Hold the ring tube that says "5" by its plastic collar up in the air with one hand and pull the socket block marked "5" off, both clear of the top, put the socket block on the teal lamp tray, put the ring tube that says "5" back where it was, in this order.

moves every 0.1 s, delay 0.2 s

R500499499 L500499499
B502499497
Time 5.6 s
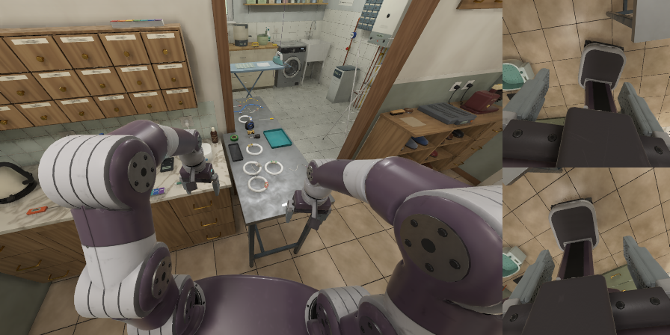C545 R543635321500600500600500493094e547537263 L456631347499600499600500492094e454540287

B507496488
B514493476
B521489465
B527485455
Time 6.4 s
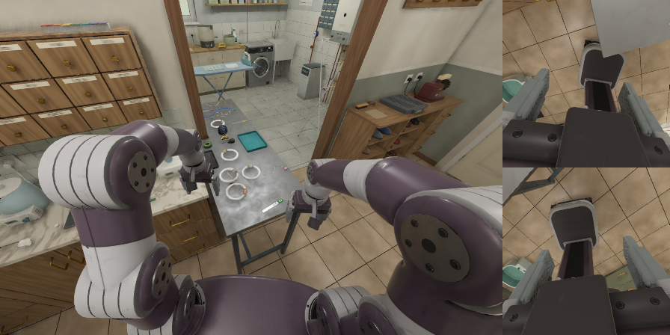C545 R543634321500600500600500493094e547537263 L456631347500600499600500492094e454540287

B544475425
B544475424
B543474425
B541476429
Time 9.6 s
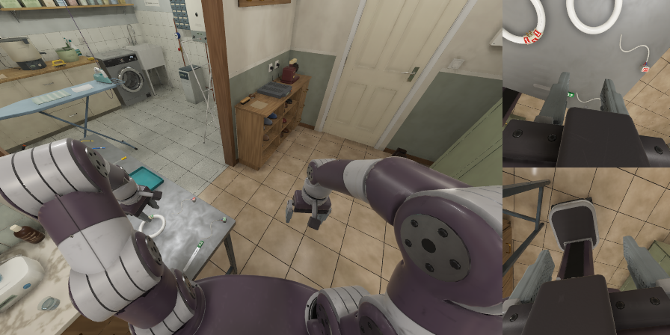C545 R543635321500600500600500493094e547537263 L399652335504599510505490599044e429547291

L450518487501453494500
L449520487501454494500
L448524488501456494500
L450527488501459494500
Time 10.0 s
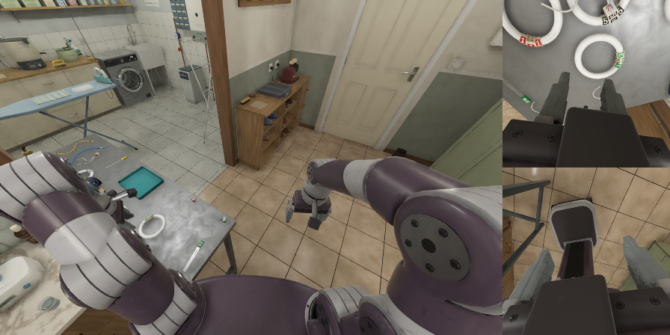C545 R543634321500600500600500493094e547537263 L380660331505599513445492583044e417553292

L459529490501467495500
L470529492501475497500
L483526495501482498500
L493520498500489499500
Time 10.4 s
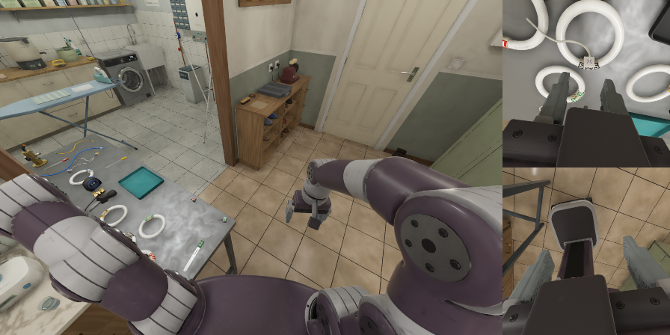C545 R543634321500600500600500493094e547537263 L360672327507598517409499542044e401565293

L498511499500495500500
hold
hold
L501499500
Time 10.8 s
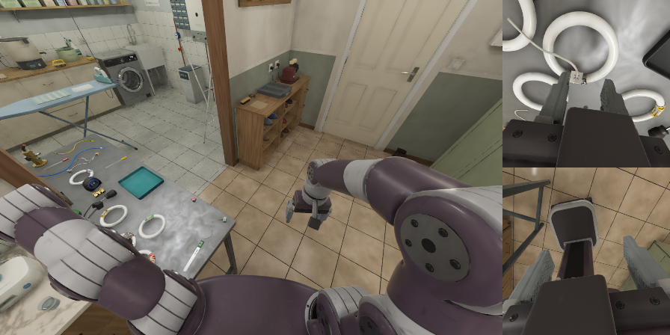C545 R543634321500600500600500493094e547537263 L357680326506598518404501528044e395573293

hold
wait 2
L502498499
hold
hold
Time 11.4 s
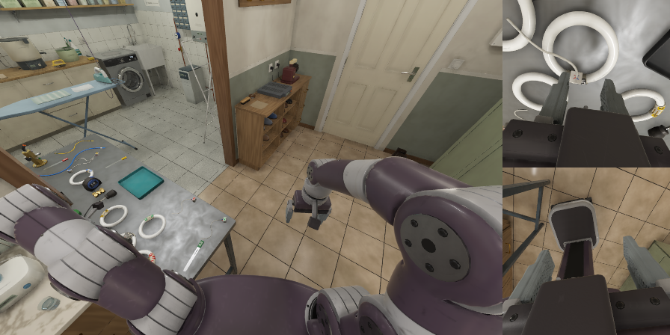C545 R543634321500600500600500493094e547537263 L357680326506598518404500528044e395573293

hold
L506506502
L510513504500502500500
L510519504
L507521504500502501500
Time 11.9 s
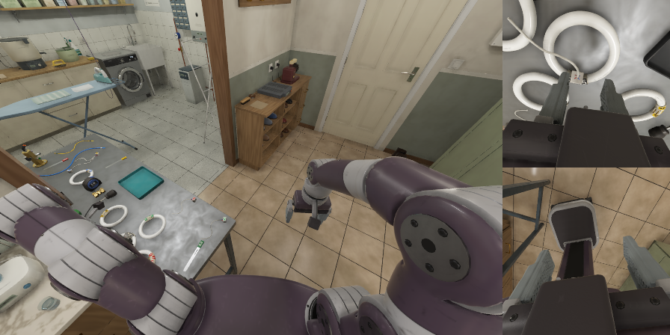C545 R543634321500600500600500493094e547537263 L358682327506598518404500529044e395574294

L504519504
L502514503
L502507501
hold
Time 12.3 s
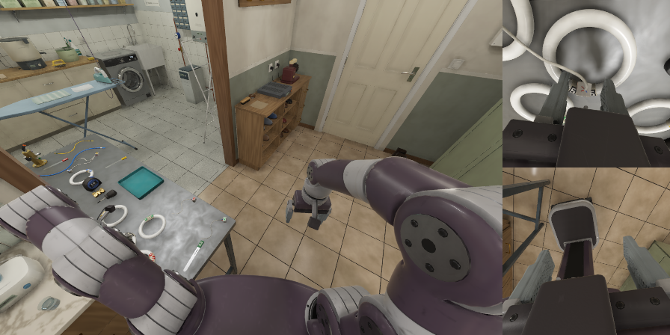C545 R543634321500600500600500493094e547537263 L361690329506598518405500531044e394579296

L501499499
hold
hold
hold
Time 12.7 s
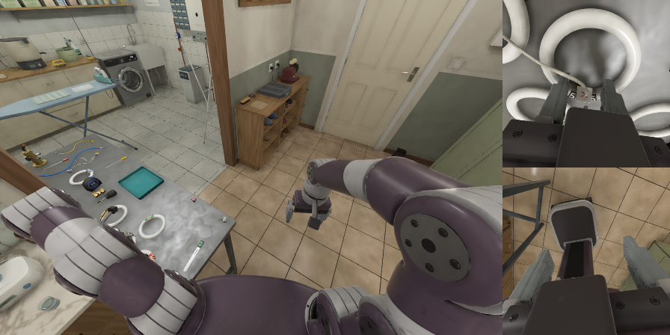C545 R543634321500600500600500493094e547537263 L361692329506598518405500531044e394580297

R501500499500500500460 L501499499500500500460
R501500499500500500460 L501499499500500500460
R501499499500500500460 L501499499500500500471
R501499499500500500479
hold
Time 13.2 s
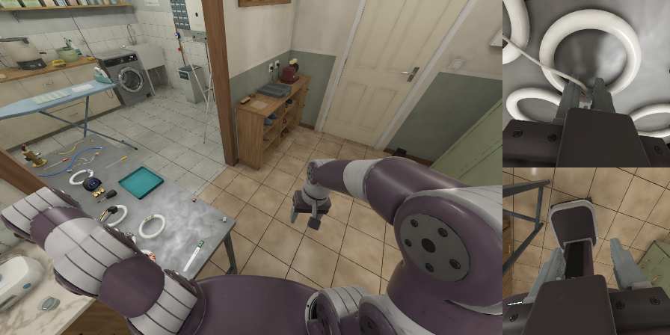C545 R543635321500600500600500493054e547537263 L361692329506598518405500531020e394580297

hold
R496501502500500501500 L501494500
R488503505501499503500 L501485500
R477505509502497507500e497498513 L502474500501501500500e504493498
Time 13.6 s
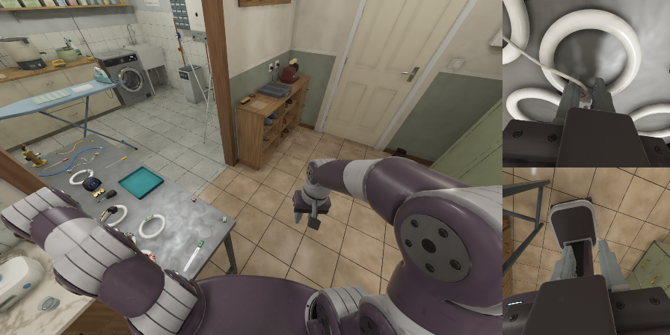C545 R543635321500600500600500493033e547537264 L361692329506598518405500531020e394580297

R466507514502496511500e495498519 L504466500501504499500
R455509518504494516500e494502522 L512459504503510499500e506488496
R446510521506492521500e497503511 L524456509505518499500e518468495
R441509523508492524500e492510526 L538459513508525499500e510479499
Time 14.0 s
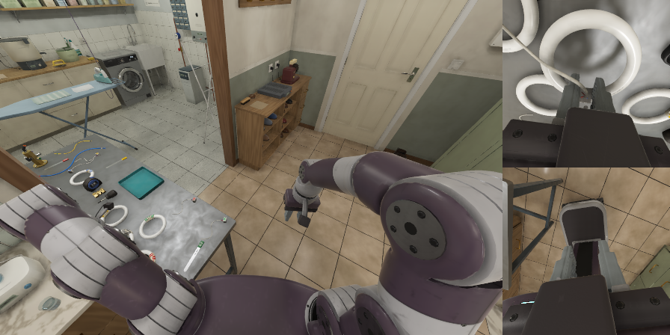C545 R533638325491600502600509496033e546538269 L362683329506598519406500534020e397574295

R439509525509491527500e491513531 L549468517511530499500e525475498
R439508525511491529500 L555477521513533500500e523479500
R440507525513491530500 L557484522514534501500
R440505525514492529500 L556489522516534501500
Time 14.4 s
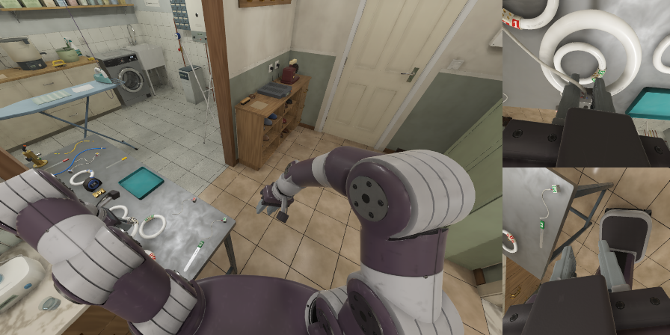C545 R503643337454588509588545514033e541545284 L380665336517595528427493568020e410559293

R440505525514493529500 L557491521518534502500
R442505524514495527500 L558491521519533503500
R444505523514496525500 L559490521519530504500
R449506519513497521500 L554491519517525504500
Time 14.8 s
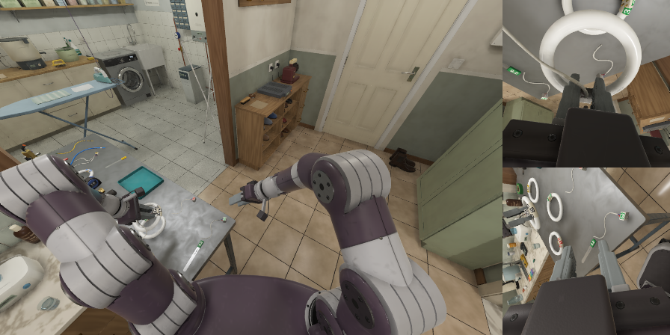C545 R476646348421560515561571534033e534559299 L404660345531587538470471591020e419555294

R457506515510499516500 L545493515513519503500
R465505511507500511500 L537494512510514502500
R473504507504500507500 L530494509507509501500
R481503503502500504500 L522495506505506501500
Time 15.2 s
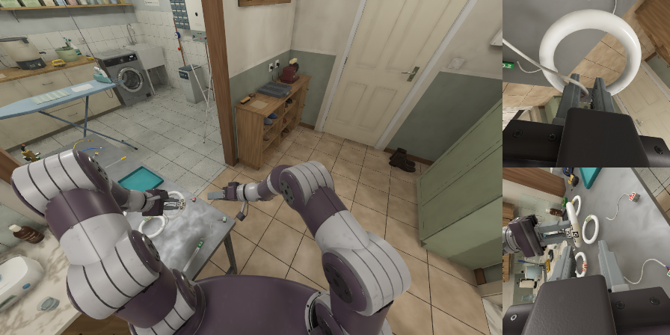C545 R456649356409536519540578548033e526572306 L424657352540581544501452588020e426554295

R491501501 L512497503
R499499500501501501500 L504499500
hold
hold
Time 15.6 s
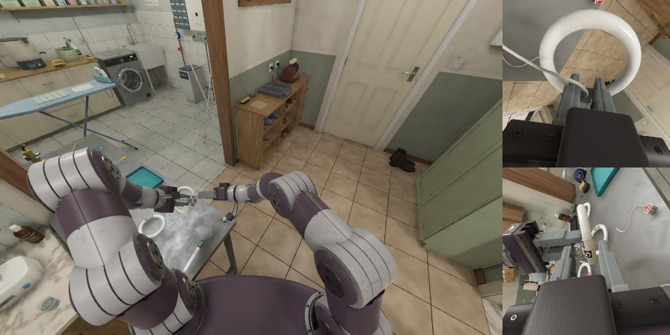C545 R447650358406529519535579551033e522580307 L433656355543578546510445583020e430554296

hold
hold
R501498499
R502498498
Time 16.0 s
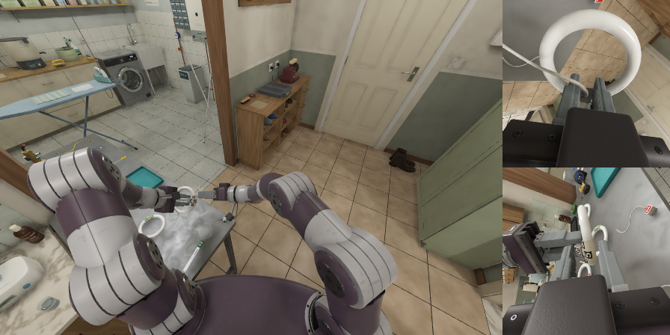C545 R448651358406529520535579551033e522580307 L433656355543578546510445583020e430554296

L501499498
hold
hold
R495501501e498507498 Le500500501
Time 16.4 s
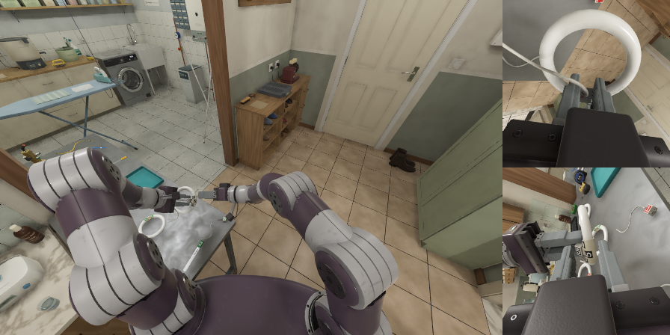C545 R448650358406529520535579551033e522580307 L433656355543578546510445583020e430554296

R488504503
R483505505
R481505505500501501500
R484505503
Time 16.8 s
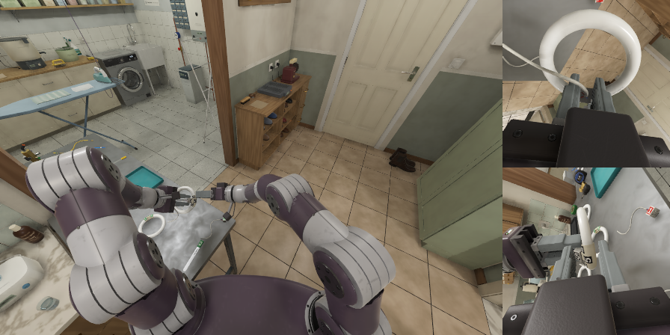C545 R444651360406529520535579551033e521582307 L433656355543578546510445583020e430553296

R489503502
R494501500
hold
hold
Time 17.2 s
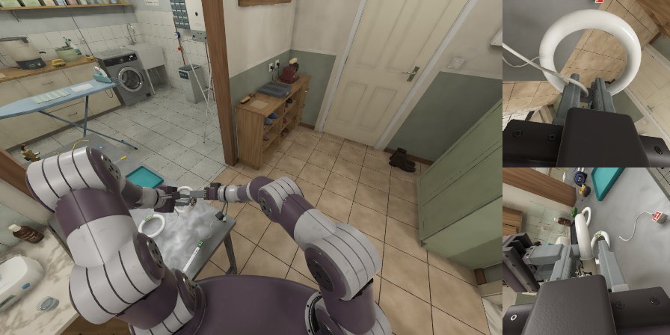C545 R437654361406528520535579551033e517587308 L433656355543578546510445583020e430553296

hold
R501498499500500500467
hold
R501499499
hold
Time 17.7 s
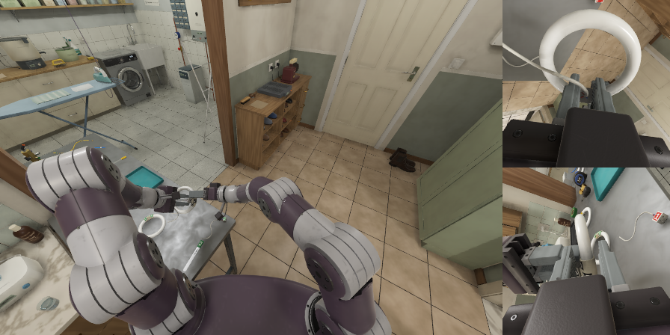C545 R437653361406528521535579551019e517587308 L433656355543578546510445583020e430553296

L499497498
L494495497
L490493496
L487491495
L483487493500500502500
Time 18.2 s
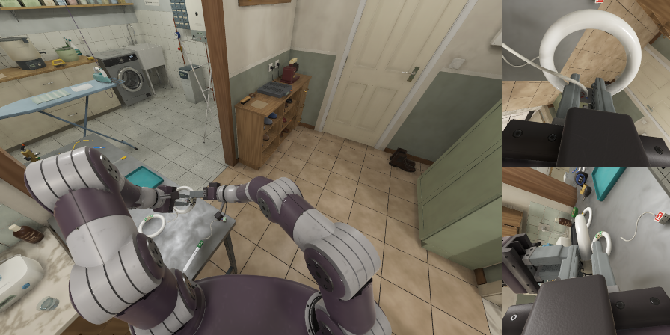C545 R436653361406527520534579551018e516587308 L433655355543578546510445583020e429553296

L481483490501502503500
L474484496503506508500
L461491509505512516500
L453501521507518523500
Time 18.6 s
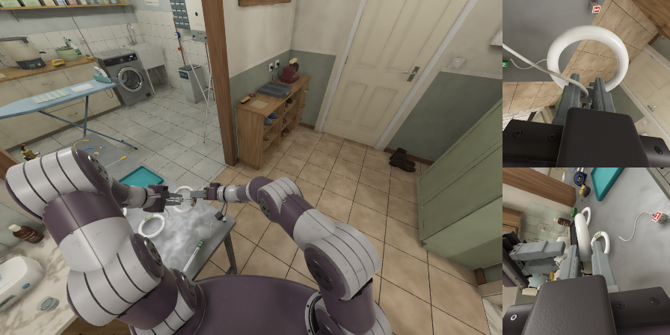C545 R437654361406528520535579551018e517587308 L425650352542578546512445582020e428551292

L450508530508522528500
L451511533508525532500
L455511531507526534500
L458511529505527534500
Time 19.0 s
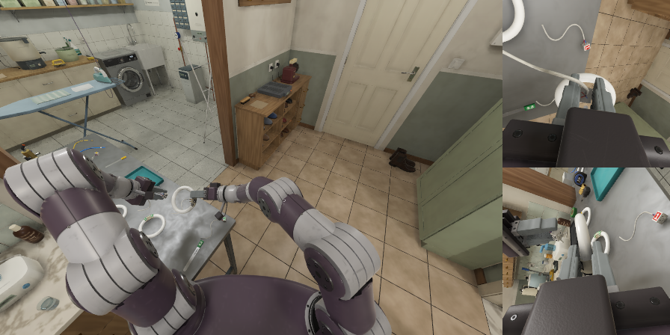C545 R437654361406528521535579551018e517587308 L406650361529584546549446568020e423554296

L459510528502527533500
L459510529500527533500
L459510529498527533500
L460510529496527533500
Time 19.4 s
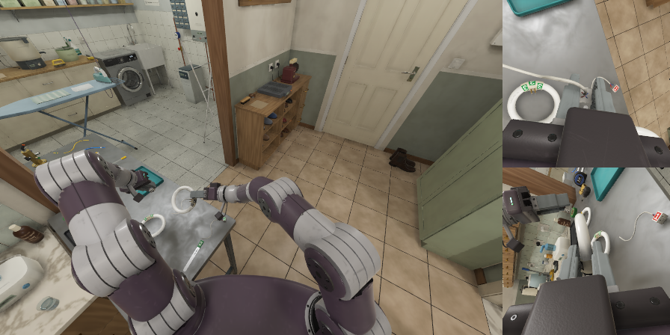C545 R437654361406528521535579551018e517587308 L384656377502589545594483529020e417565307

L459510529495528533500
L459515529493527533500
L458522530491526532500
L461531528490524530500
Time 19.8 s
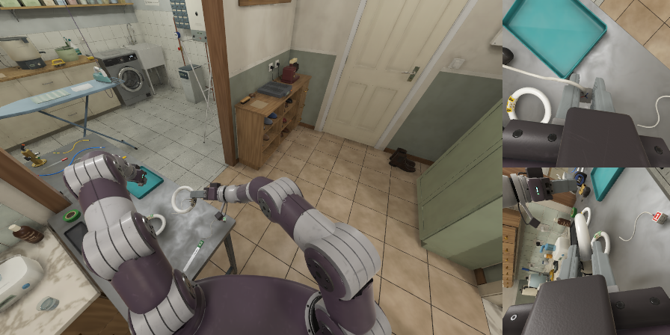C545 R437654361406528521535579551018e517587308 L365662390478587543594530486020e413579317

L468540523490521526500
L479541516493515519500
L490538508497507511500
L497530503499503505500
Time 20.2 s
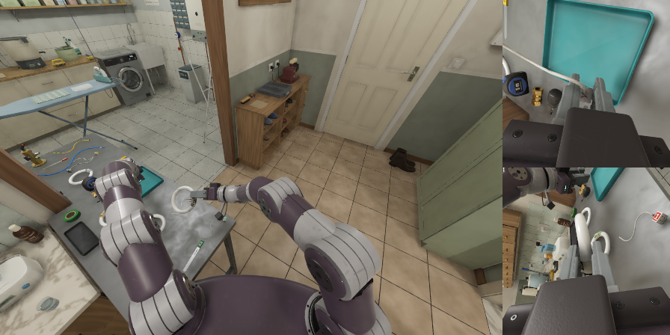C545 R437654361406528521535579551018e517587307 L350677401459581542565558451020e409603325

L500523500500501502500
L501514499
L502506499
hold
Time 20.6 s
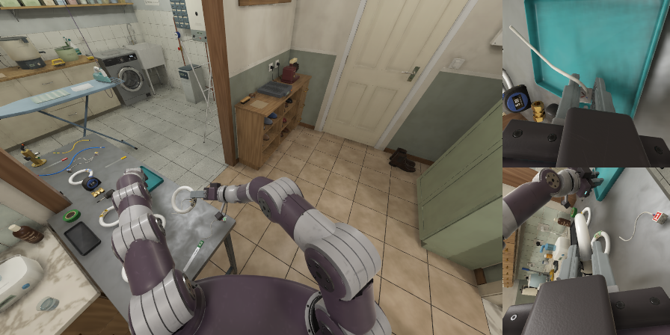C545 R437654361406528521535579551018e517587307 L347690403456579542559561447020e409615327

hold
hold
hold
L501498498500500500510
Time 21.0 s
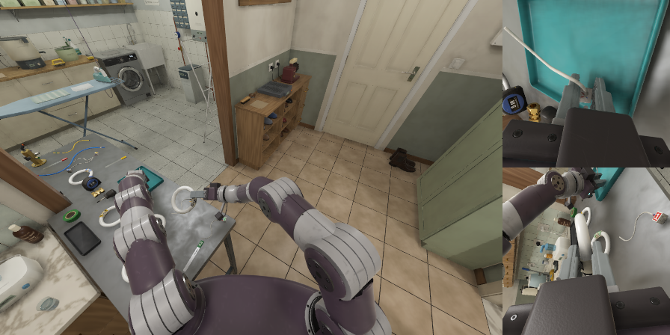C545 R437654361406528521535579551018e517587308 L347691403455579542559561447020e409615327

hold
hold
L502499499
L502497499
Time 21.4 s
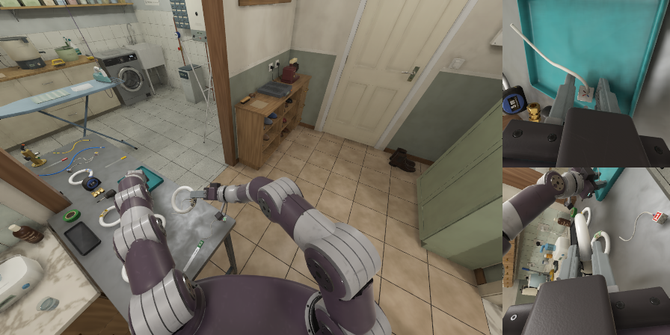C545 R437654361406528521535579551018e517587308 L347691403456579542559561447030e409615327

L501489499
L501479498
L503467497500500498500
L507458496501500494500
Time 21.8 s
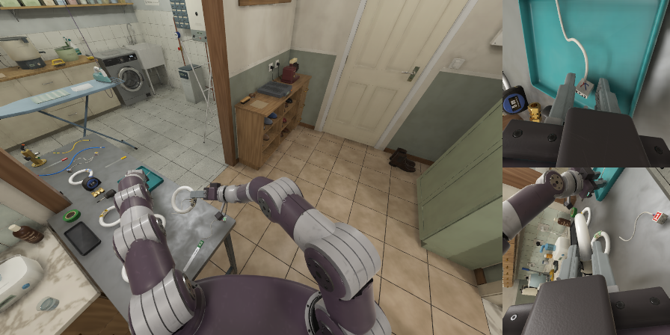C545 R437654361406528520535579551018e517587307 L347689403455579542559561447030e409614327

L515452491501500490500
L524450484500500486500
L534455477500499483500
L543464472501499481500
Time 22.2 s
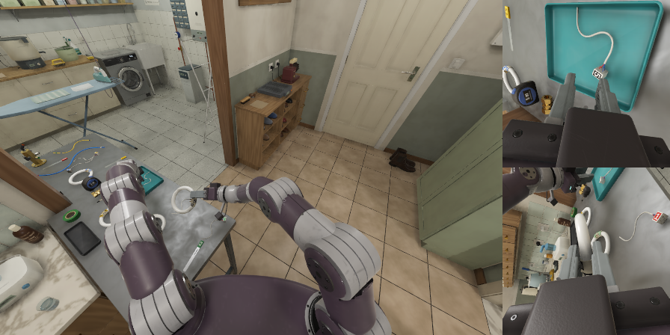C545 R437654361406528520535579551018e517587307 L352670401464583543565555448030e410591322

L549474468500499479500
L552482466500500477500
L554487465500500476500
L555489464499499475500
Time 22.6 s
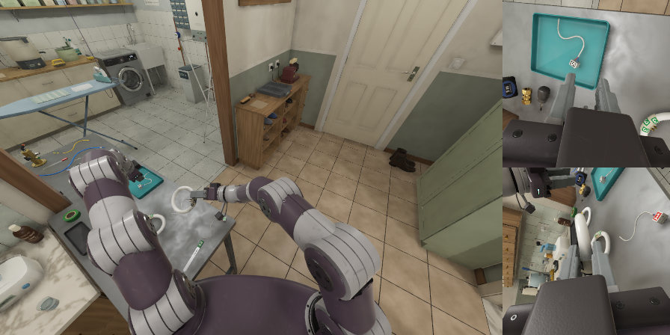C545 R437654361406528520535579551018e517587308 L370656388488590543579535450030e415570312

L556489464498499475500
L556488464498500476500
L555488464498500477500
L555488464498500478500
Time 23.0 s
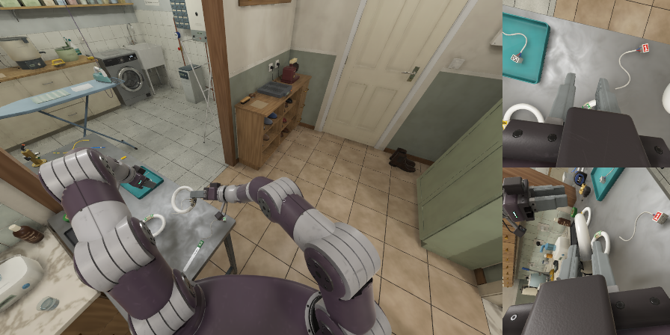C545 R437654361406528520535579551018e517587308 L391652374515590542587508452030e418562305

L555489465498500480500
L554491467498501482500
L550496472498501485500
L543502480499501488500
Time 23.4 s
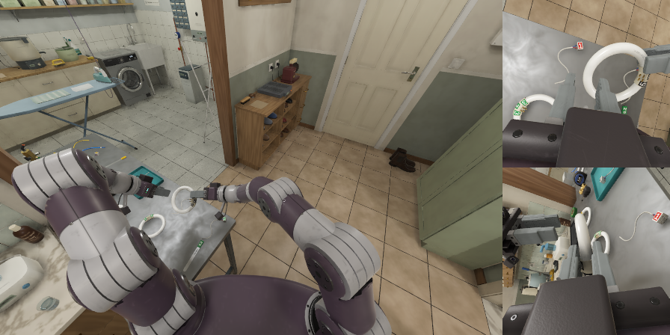C545 R437654361406528520535579551018e517587308 L417647357544581540585477453030e425553294

L532507490499501492500
L522509497
L512506500499500498500
L504501499500500499500
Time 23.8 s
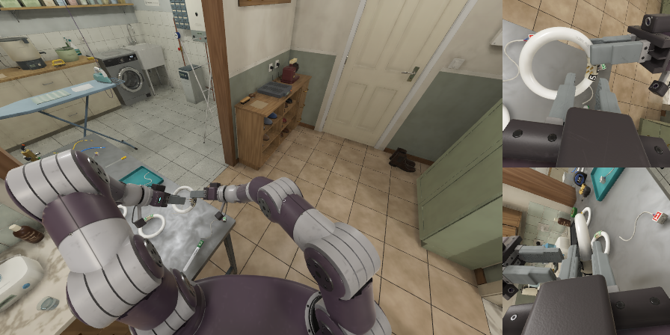C545 R437654361406528521535579551018e516587308 L432648350555574538581465453030e428552293

hold
hold
L507507503499501501508
L513516508498501502500
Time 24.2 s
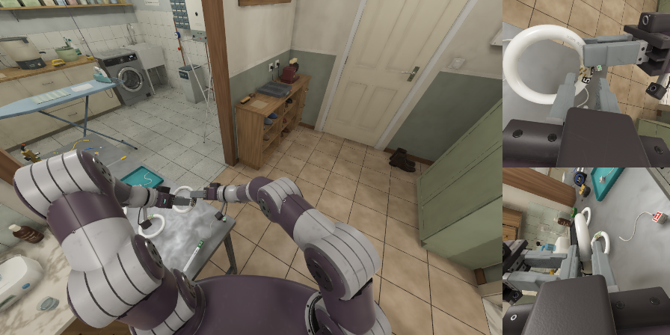C545 R437654361406528521535579551018e517587308 L435650350556574538580463453030e428553294

L514517508
L512514506
L507507503500500500500
hold
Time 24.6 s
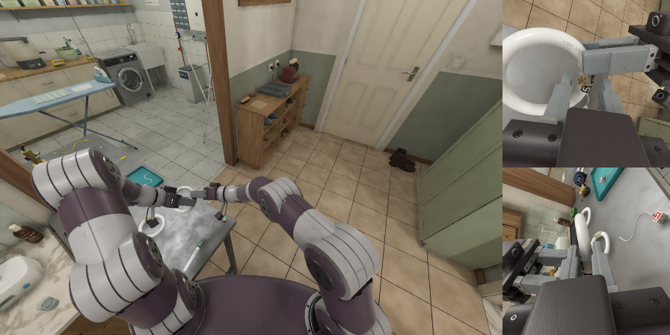C545 R437654361406528521535579551018e517587308 L439656352555575536580463453038e429556298

hold
hold
L501499499500500500493
hold
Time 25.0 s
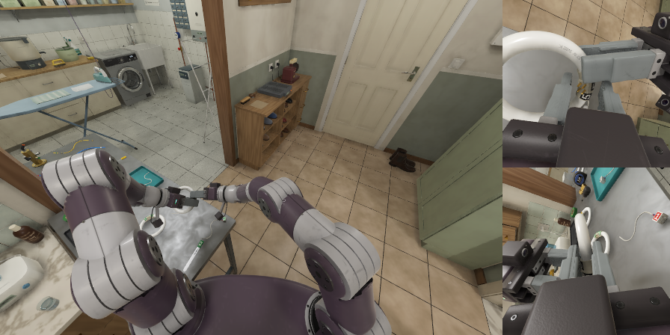C545 R437654361406528521535579551018e517587308 L440658353555575536580463453038e429557299

hold
L501499499500500500493
hold
L501499499500500500493
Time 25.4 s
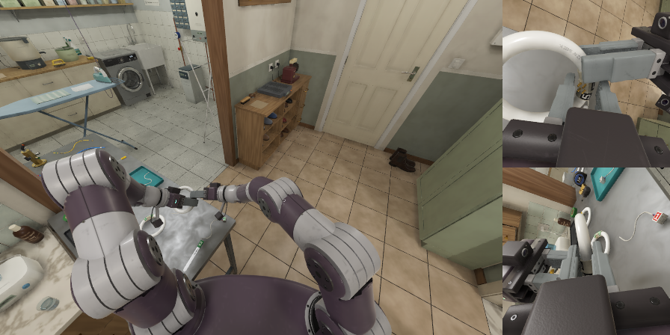C545 R437654361406528521535579551018e517587308 L440658353555575535580463453023e429557299

hold
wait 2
L501499498500500501493
L501499498501501501504
hold
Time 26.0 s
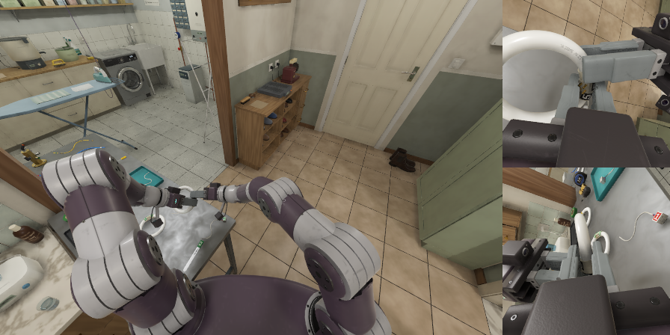C545 R437654361406528521535579551018e517587308 L440658353555575535580463454021e429557299

L501499499500500500500
hold
hold
R501499499500500500519
hold
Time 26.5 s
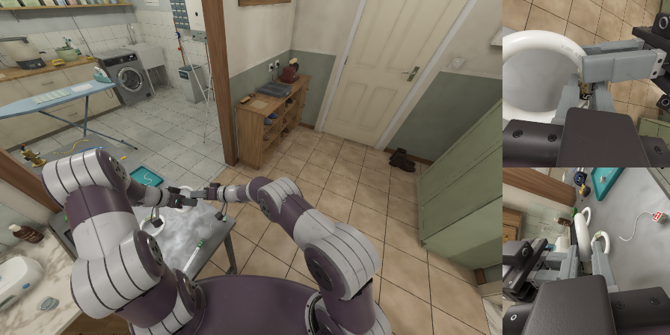C545 R437654361406528520535579551018e517587308 L440658353555575535580463453021e429557299

R501499499
hold
R502498499
R509496497
R517494495500500499500 L500499498
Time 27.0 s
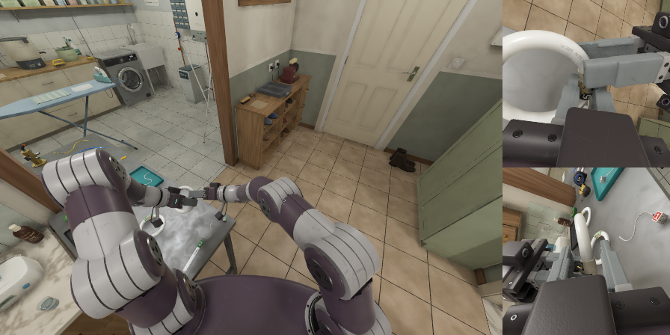C545 R437653361406528520535579551037e517587308 L440658353555576535580463453021e429557299

R526493493499500495500 L491499496499499500500
R533492491498500490500 L480500493498496500500
R539491488496499482500 L466502489494490499500
R542490486495499476500 L454504486489484499500
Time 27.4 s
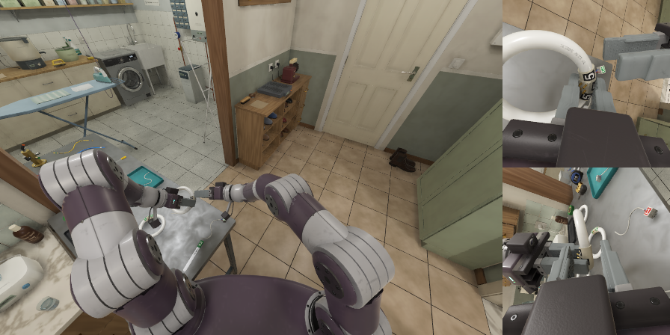C545 R448651359409536520541577549037e522579305 L435658352555576536581462456021e426557299

R540490486495499475500 L445505484484476498500
R536491487496499478500 L439505483481470498500
R529492490497500484500 L438506483481466498500
R521494493498500490500 L439506483482463498500
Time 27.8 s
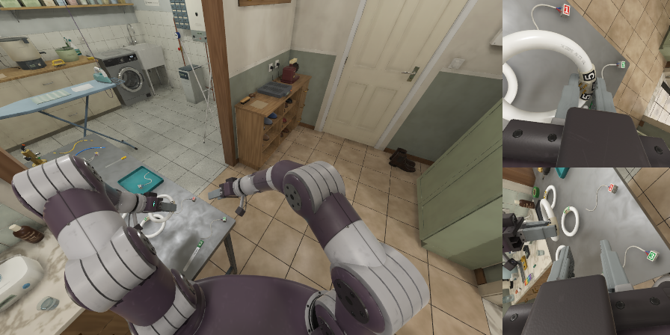C545 R465646353426565516564562544037e529561297 L412660346545582535588453495021e417559296

R512497496 L440507483484462499500
L441510483485462499500
L442520484487463499500
L446532485490465499500
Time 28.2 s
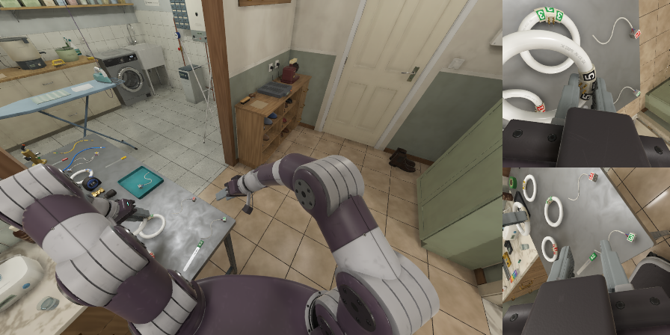C545 R470645352432571515569558543037e531557295 L385664340529590533572457554021e407562293

L459541488493471500500
L473545491495478501500
L487540495498488502500
L495532498500496502500
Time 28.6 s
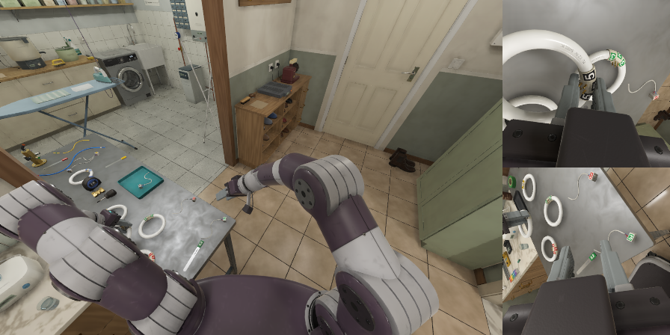C545 R470645352432571515570557543037e531557295 L367682335516594531541465584021e397575294

L499523498
R501499498 L500515498
L501507499
hold
